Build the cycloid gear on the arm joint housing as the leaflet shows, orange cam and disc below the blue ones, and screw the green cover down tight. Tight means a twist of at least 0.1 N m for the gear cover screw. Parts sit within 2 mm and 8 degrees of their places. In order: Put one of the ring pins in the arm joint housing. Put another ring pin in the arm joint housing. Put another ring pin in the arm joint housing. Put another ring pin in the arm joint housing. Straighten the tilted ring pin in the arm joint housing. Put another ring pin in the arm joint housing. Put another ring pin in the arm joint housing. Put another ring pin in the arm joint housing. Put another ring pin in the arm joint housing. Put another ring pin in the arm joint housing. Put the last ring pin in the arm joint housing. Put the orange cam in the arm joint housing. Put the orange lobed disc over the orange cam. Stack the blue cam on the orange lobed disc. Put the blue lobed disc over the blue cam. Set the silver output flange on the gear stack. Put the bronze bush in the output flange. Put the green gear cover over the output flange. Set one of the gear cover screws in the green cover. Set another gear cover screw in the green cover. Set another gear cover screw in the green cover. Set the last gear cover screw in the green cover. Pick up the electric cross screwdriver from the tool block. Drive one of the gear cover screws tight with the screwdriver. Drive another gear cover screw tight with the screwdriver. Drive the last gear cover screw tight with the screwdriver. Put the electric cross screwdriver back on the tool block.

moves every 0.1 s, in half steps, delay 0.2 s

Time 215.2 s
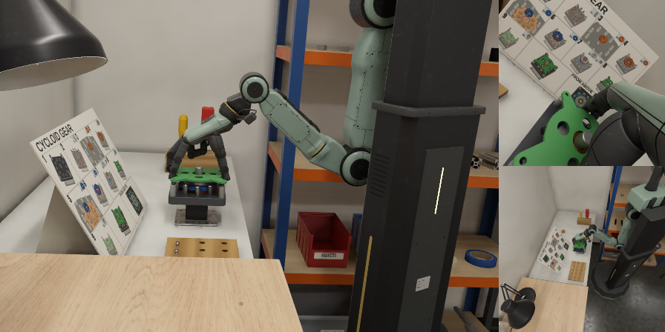C514 R475585567498600506400499490115t520487647i531624649m508623651r486550569e577575581

R500508500
hold
hold
Rt498494498i501503499m500504500
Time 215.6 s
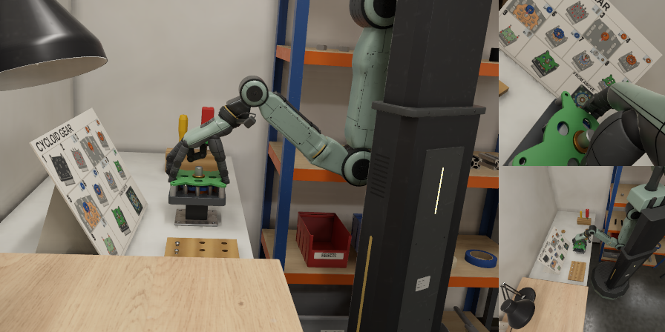C514 R474587568498600506400498490115t520487647i531625649m508623651r486550569e578575582

Rt498492497
Rt498492497i501504499
Rt499494497i500504498m500504499
Rt500499500i498504498m499504499
Rt500503501i498502499m498504499
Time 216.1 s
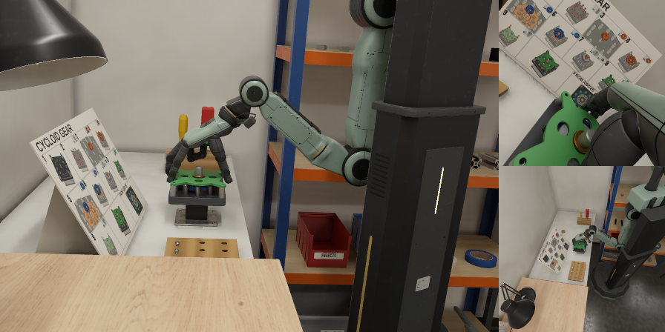C514 R474587568498600506400498490115t518479644i532629648m508627651r486550569e578575582

Ri498502499m498504499
Ri498502499
hold
Ri499502499m500501500
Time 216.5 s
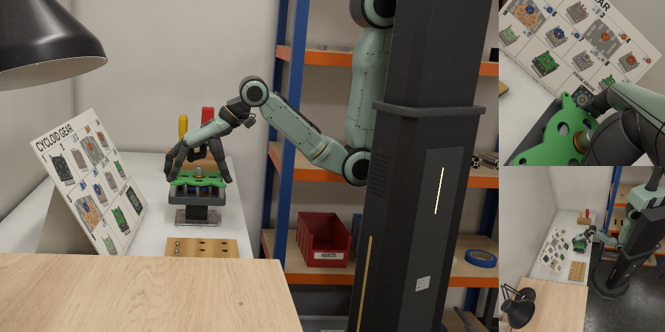C514 R474587568498600506400498490115t518480645i529628648m506632649r486550569e578575582

hold
Ri500502499
Ri500502499
R500502500i501502499
R497502500i501502499
R496500499i502502500
R496500499t501499500
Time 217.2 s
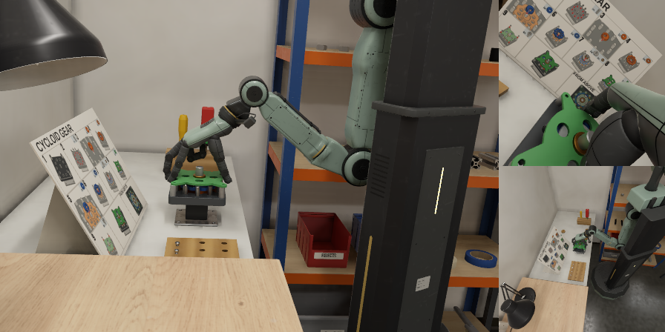C514 R474587568498600506400498490115t518481645i528625649m506634649r486550569e578575582

hold
R498500499t501499500i499504499
hold
Ri499503499
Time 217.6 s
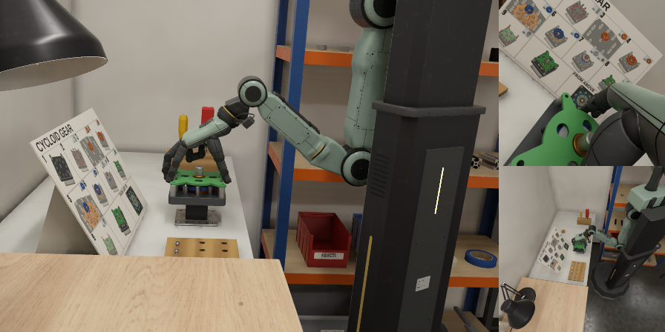C514 R473587567498600506400498490115t518479645i530627648m506634649r486550569e577575582

hold
R497500500i500502499
R494500501i499501499
Ri500502499
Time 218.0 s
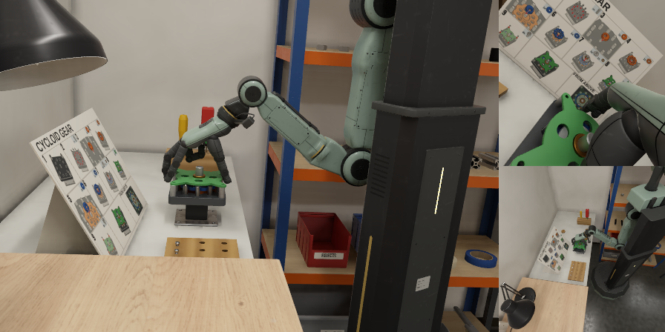C514 R473587567498600506400498490115t518479645i529631647m506634649r486550569e577575582

Ri500501500
Ri500499500
Ri500501500
hold
R502500501t501509503i502489503m503490500r500498510
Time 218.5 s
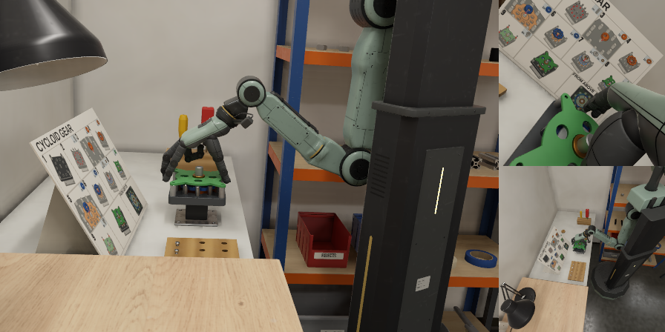C514 R473587567498600506400498490115t519478644i528630647m506634649r486550569e576575581

R508500503i502484504m503486501
R510500503m502486501r500499508
R507500501t500507503i500497501m500500501
Rt500511503i500496501m500502500r500500499
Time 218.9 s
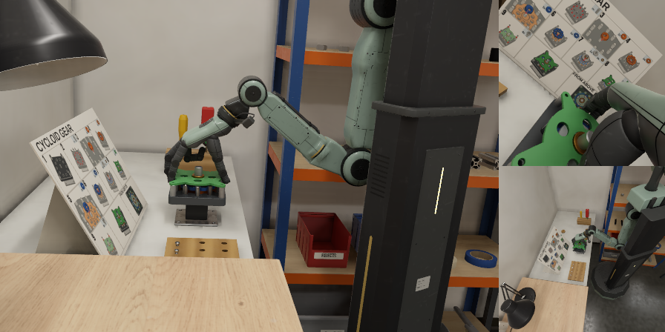C514 R474587568498600506400498490115t519483646i531622649m508622650r487548578e577575582

Rt500511503i500495501m500501500r500500496
Rt500508502i499493502m500499500
Rt501506502i499494502r500500496
Rr500500497
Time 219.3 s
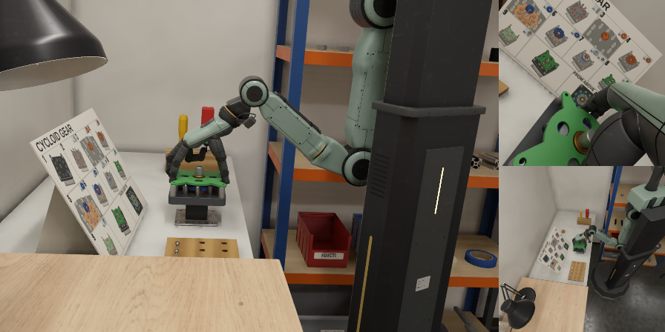C514 R474587568498600506400499490115t519487647i531623649m508623650r487548577e578575582

Rm500499500r500500497
Rr500501497
hold
hold
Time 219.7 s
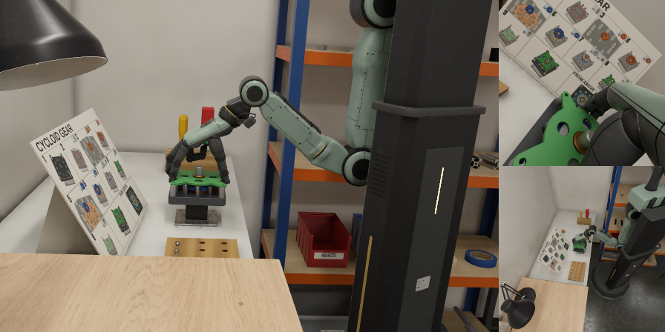C514 R474587568498600506400498490115t519486647i531623649m508623650r487548573e578575582

R498500499r500501498
R497500498
R497500498
hold
hold
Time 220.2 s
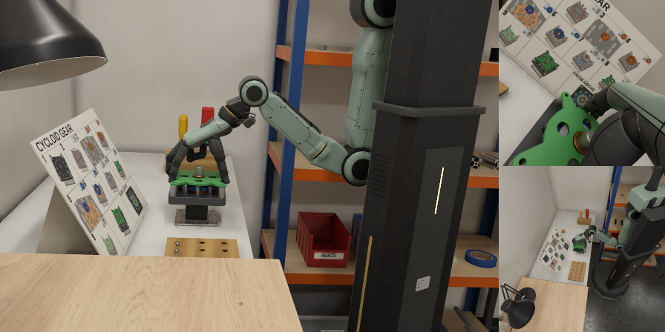C514 R474587568498600506400499490115t519486647i531623649m508623650r486550570e577575582

hold
Rt500499500i501504499m500504500
hold
Ri502504499
Rt500501500i501503499m500504499
hold
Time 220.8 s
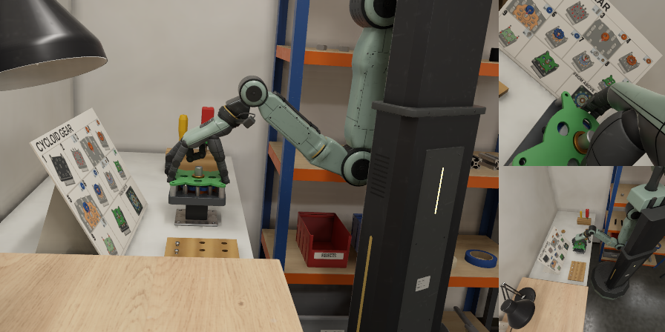C514 R474587567498600506400498490115t519485647i531626648m508626650r486550570e577575582

Rm500504499
Ri500502499m500504499
hold
Ri500502499
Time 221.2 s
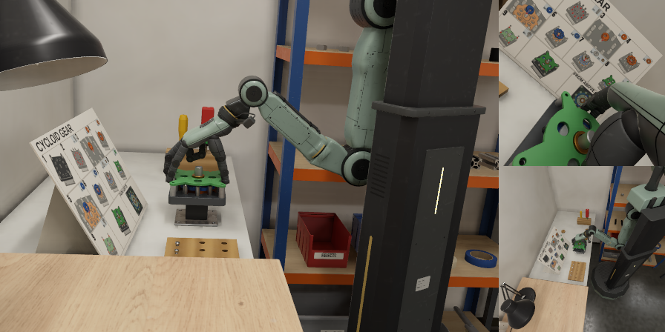C514 R474587567498600506400498490115t519485647i532629648m508630649r486550570e577575582

Ri500503498m500501500
Ri500504498
hold
Ri500502499m500501500
R503498500i500502499
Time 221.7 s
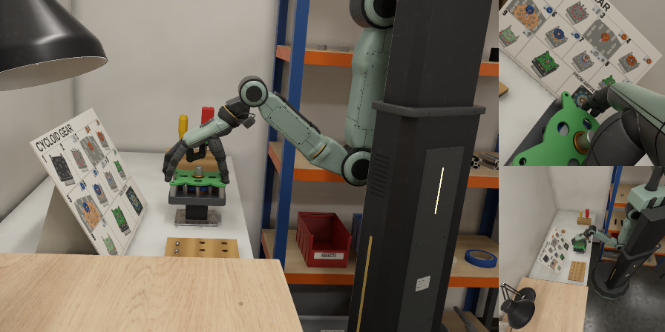C514 R474587567498600506400498490115t519485647i532633645m508633649r486550570e577575582

R504494501
R503484500i499499500m500501500
R500472500i498499500m498501500
R500458500i498499501m498501500
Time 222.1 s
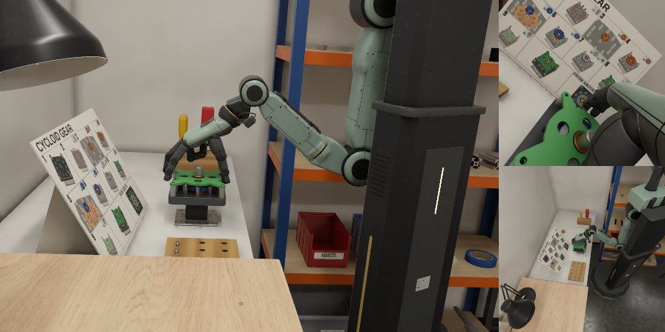C514 R474586567498600506400498490115t519486647i533635644m508634649r486550570e578575582

R500450500i498499501m498501500
R500454500i498499501
R500466500i498499501m499501500
R500482500i499499501m499501500
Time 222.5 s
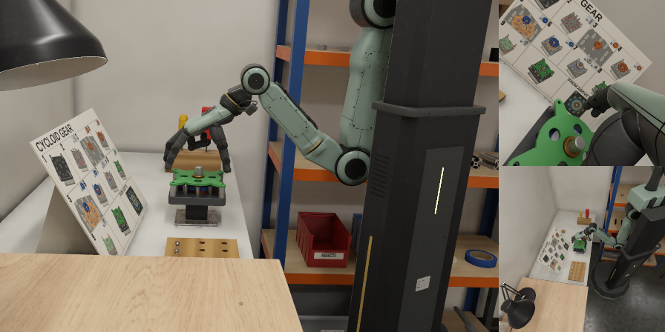C514 R474578567497600505400498490115t519486647i530634645m506635649r486550570e572575581

Ri500501500
Ri500504498
Ri500502499
hold
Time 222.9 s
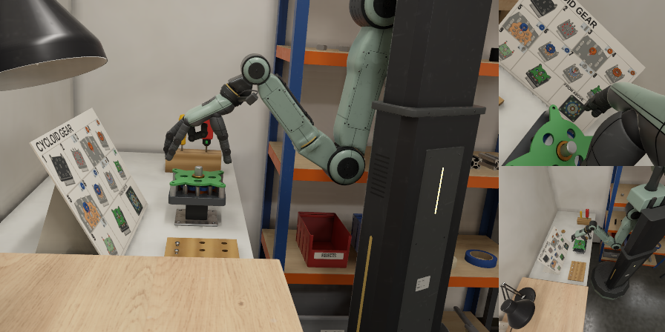C514 R475573567498600506400498490115t519486647i529635645m505636649r486550570e568574580

Ri498500500m500492501
Rt500501501i495497501m500458497r500500502
Ri493494502m501428473r500499505
Ri494492503m502435449r500499507
Ri496494502m503463448r500499507
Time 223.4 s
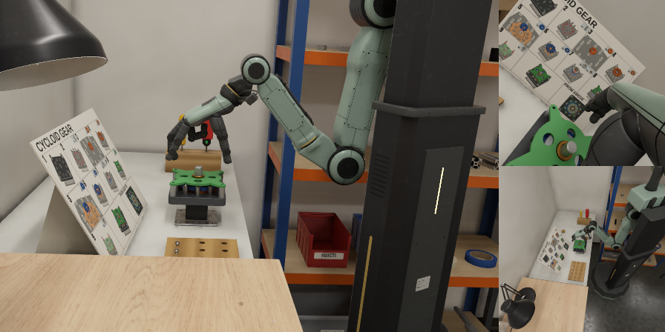C514 R474573567498600506400498490114t519486647i525632646m505606648r486550571e568574580

Rr500499505
hold
Rm500500497
B499500500
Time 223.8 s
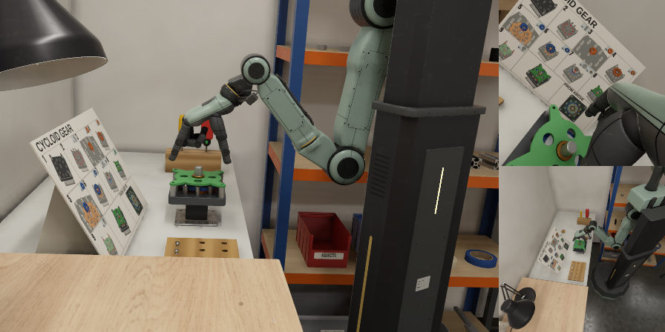C514 R474573567498600506400498490083t519487647i520625648m508553592r487548579e568574580

Rm500500499 B492500500
B480500500
R502498497 B467500500
B457500499
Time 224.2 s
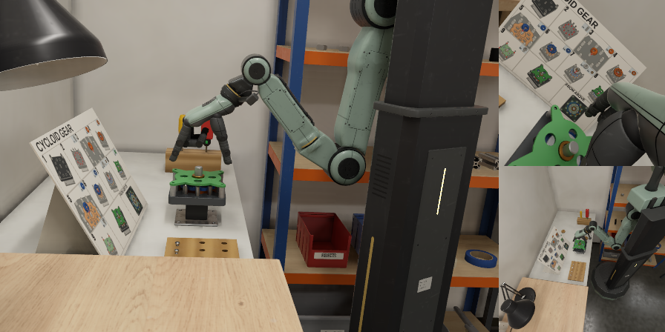C514 R475573566498600505400499490083t519487647i520625648m508553590r487548579e569574579

B452500499
B453500499
B460500500
B470500500
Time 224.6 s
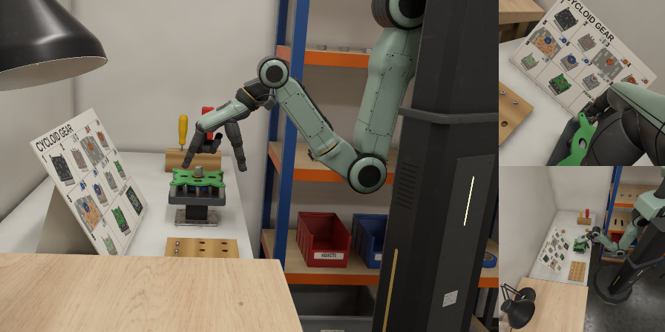C514 R486573549498600506400498490083t519487647i520625648m508552590r487548579e578574564

B483500500
hold
hold
hold
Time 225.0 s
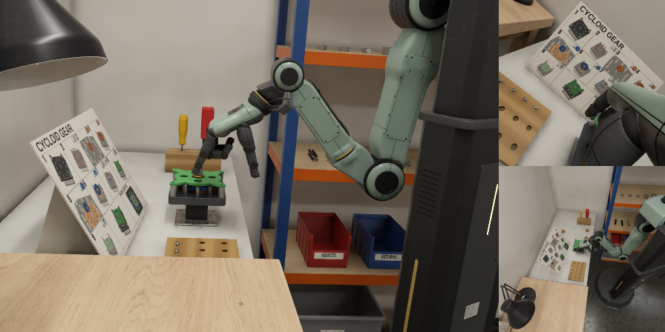C514 R492573539498600506400498491083t519487647i520625648m508552590r487548579e585574553

hold
hold
hold
hold
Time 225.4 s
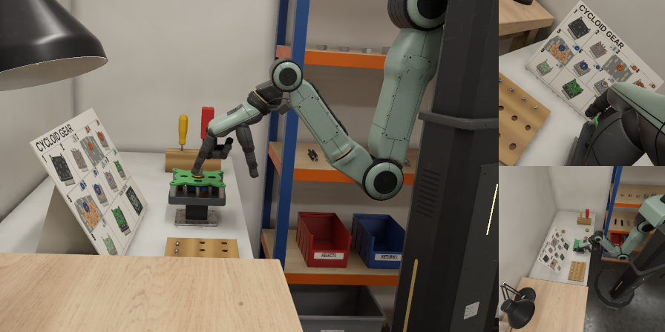C514 R492573540498600506400498490083t519487647i520625648m508552590r487548579e585574553

R497504498t500507501i500499500
R493508492t500510501i500496501
R488514486t500512501i500493501
R484518485t500511500i500491501
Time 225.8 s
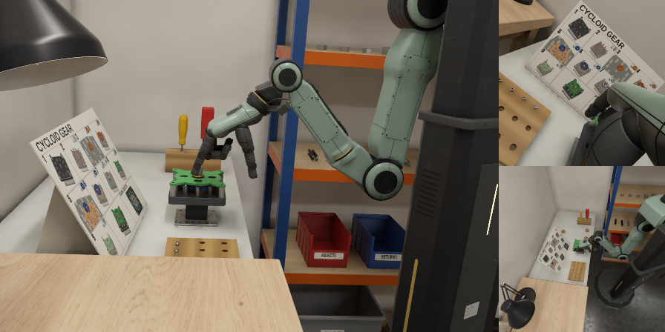C514 R491574539498600506400499490078t519491648i520623649m508552590r487548579e585574553

R479524481499500502500t500510500i500490500
R476528476498500503500t500510500i500490500
R475530473498500503500t500509497i500490500
R474532472498498503500t501510490i500490496
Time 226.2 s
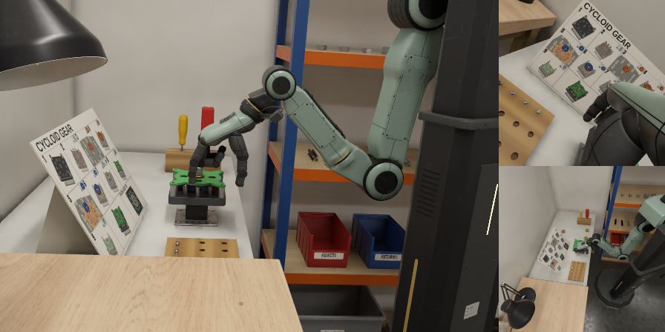C514 R487578536498600505400498491058t519505649i520611650m508552590r487548579e585574552

R474532472496500502500t502511483i500489490
R474532472496500502500i501490486
R474532472498500503500t501506490i502491485
R474534472496500505500t501507496i502492491
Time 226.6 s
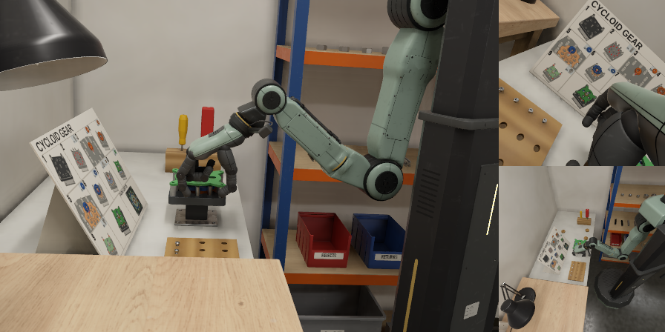C514 R481586529497600503401497490035t521520635i520596642m508552590r487548579e584574552

R474534472t501509498i502491496
R473532473498500503500t500509499i501490499
R473530473498500503500i501495500
R477528474496500502500i501495500
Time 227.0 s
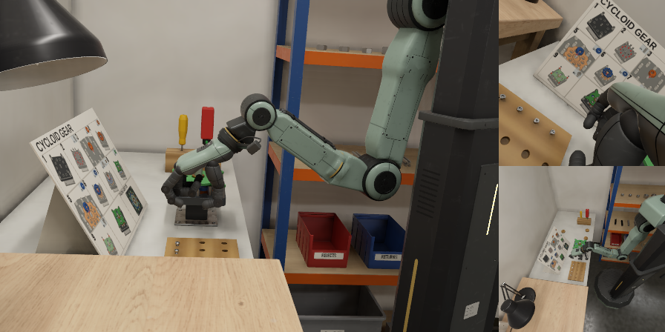C514 R475593523495600501401495490021t522528629i523584631m508552590r487548579e583574551

R480524480t500499500i500496500
R484520482t501500500i500497500
R488514486t500502500
R492510491
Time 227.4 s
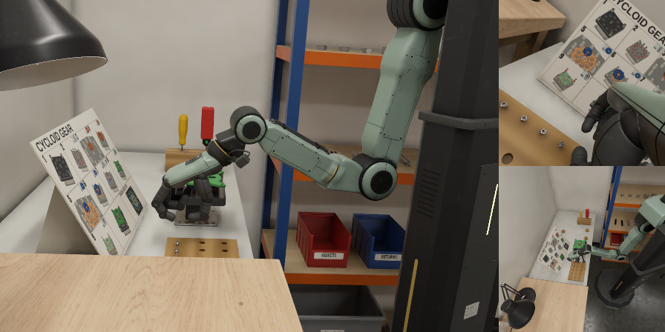C514 R470599517494600500401494490014t522532629i523577631m508552590r487548579e580574549

R495504496t500501499i501497499m500500499
Rt500501500i500499500m499500500
Ri500499500
Rt500501500i500501500
R500502500t500501500i500501500
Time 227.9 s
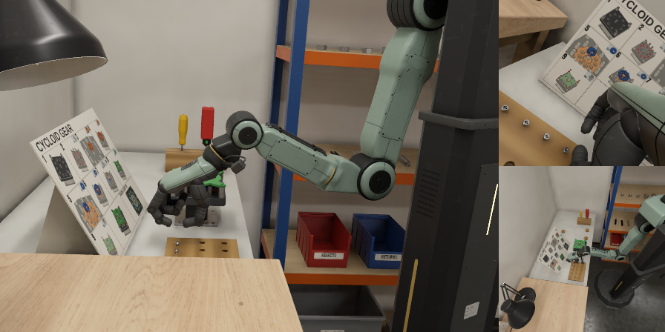C514 R468601516494600500401494490010t522535628i524576630m508552589r487548579e579573549

R500516500499498502500m501500500
R500530500
R503532500
R503530500
R500526500
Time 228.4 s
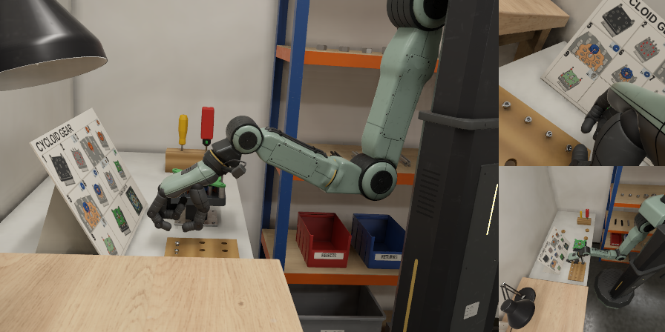C514 R468604516493600499401493489010t522536629i524577630m508552590r487548579e580574549

R500522500
R500512500
hold
R500500500
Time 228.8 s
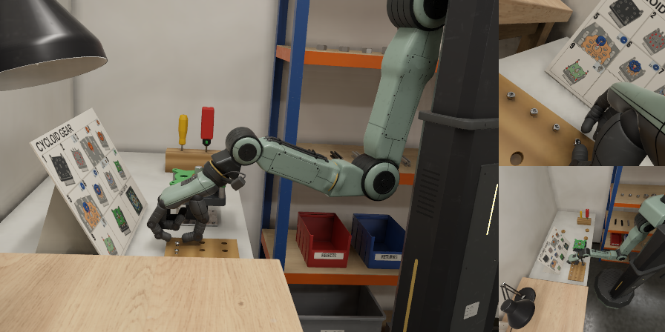C514 R468610516493600499401493489010t522536629i524577630m508552590r487548579e582574550

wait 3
Rt500503500i500497500
Rt500505500i500495500
hold
Ri501495500
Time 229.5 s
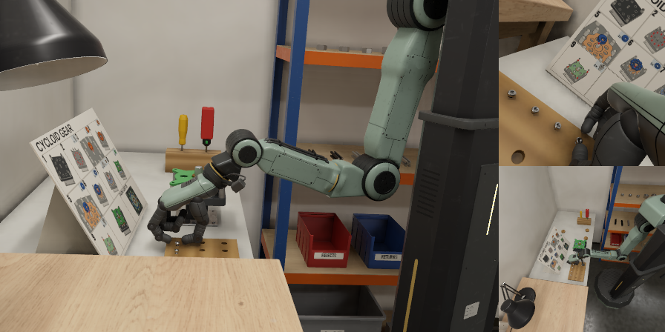C514 R468611516493600499401493490007t522537629i524575631m508552590r487548579e582574550

Ri501495500
Rt500502500i501495500
Rt500503500i500495500
Rt500504500i500495500
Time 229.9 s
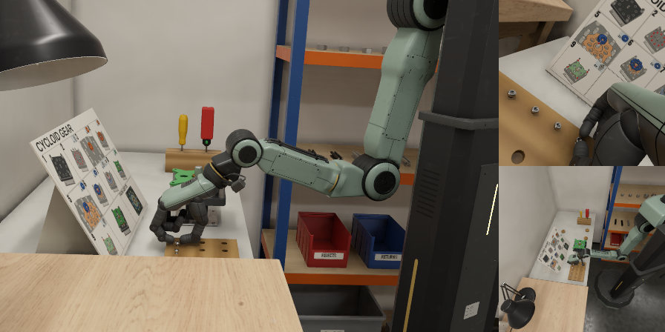C514 R468611516493600499401493490000t522541629i525569631m508552589r487548579e582574550

Rt500499500i500499500
R501500498t500502498i500498498m500500499r500500499
Rm500500496r500501497
Rt500503499i500498499r500500496
